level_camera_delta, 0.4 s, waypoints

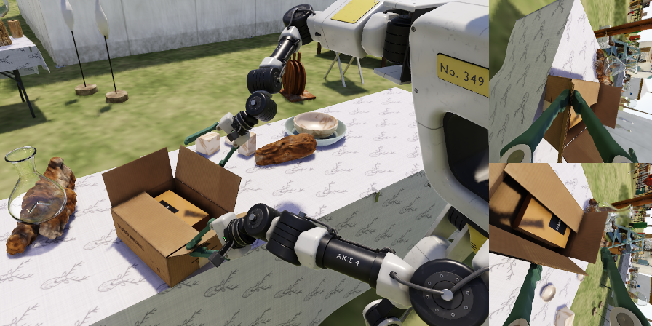R -139 584 1017, -74 67 3, -67 -74 3, 124. L -135 666 680, -72 61 34, -45 -77 45, 2. Camera 856, -1 52 86, 100 1 0

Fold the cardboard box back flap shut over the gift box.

R441502442500500500500 L499501500500500500498
